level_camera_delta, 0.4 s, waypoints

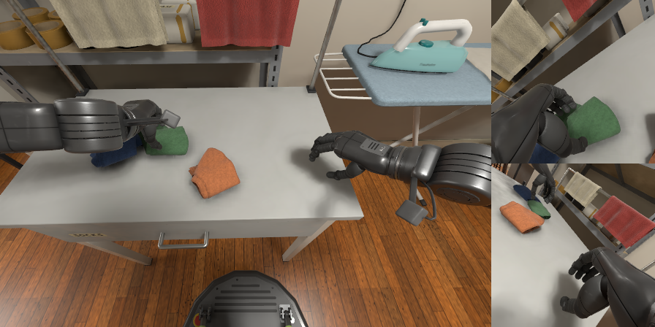R 183 375 257, -27 92 28, -66 -39 65, 40, tips 15 19 125, 21 74 125, 4 75 125, -13 75 122, -27 77 109. L -223 361 345, -3 98 21, 13 22 -97, 53, tips 15 -13 124, 21 -81 126, 4 -81 125, -12 -82 121, -27 -84 109. Base. Head 0 46. Camera 1254, 0 82 57, 100 0 0

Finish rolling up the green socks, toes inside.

R500500500t500500499i500500500m500500500r500501500l500500500 L500523498503504501501t500500500i500500500m500500500r500500500l500500500
